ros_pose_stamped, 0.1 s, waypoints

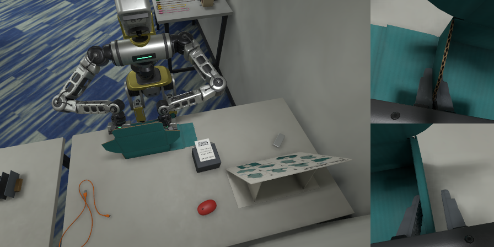R 407 -204 39, 52 -13 -85, -4 -99 13, 29. L 430 38 17, 36 -2 -93, -5 -100 0, 3. Base. Camera 943 12 979, -52 12 -84, 24 97 0
right_pose: {position: {x: 0.4075, y: -0.2044, z: 0.0392}, orientation: {x: 0.961, y: 0.000, z: 0.269, w: 0.069}}
right_gripper: {position: 0.0287}
left_pose: {position: {x: 0.4303, y: 0.0378, z: 0.0175}, orientation: {x: 0.983, y: -0.024, z: 0.183, w: 0.004}}
left_gripper: {position: 0.0027}
base: {forward: 0.0000, left: 0.0000, turn_left: 0.000}

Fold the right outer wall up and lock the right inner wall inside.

right_pose: {position: {x: 0.4096, y: -0.2101, z: 0.0332}, orientation: {x: 0.962, y: -0.004, z: 0.266, w: 0.067}}
right_gripper: {position: 0.0277}
left_pose: {position: {x: 0.4298, y: 0.0369, z: 0.0035}, orientation: {x: 0.984, y: -0.026, z: 0.174, w: 0.005}}
left_gripper: {position: 0.0038}
base: {forward: 0.0001, left: 0.0002, turn_left: 0.001}
